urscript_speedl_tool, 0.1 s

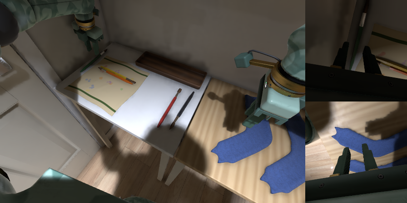R 244 315 178, 1 100 -1, 50 0 87, 26. L -277 399 585, -15 98 10, 88 18 -44, 31. Base. Head 19 54. Camera 1256, 0 81 59, 100 0 0

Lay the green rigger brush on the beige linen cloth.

speedl(in_tool([0.000, 0.000, 0.000, 0.00, 0.00, 0.00]), a=5) # right
rq_move(195) # right
speedl(in_tool([0.004, 0.006, 0.047, 0.03, 0.07, -0.02]), a=5) # left
rq_move(190) # left
set_base([0.000, 0.000, 0.00])
set_head([0.00, 0.00])
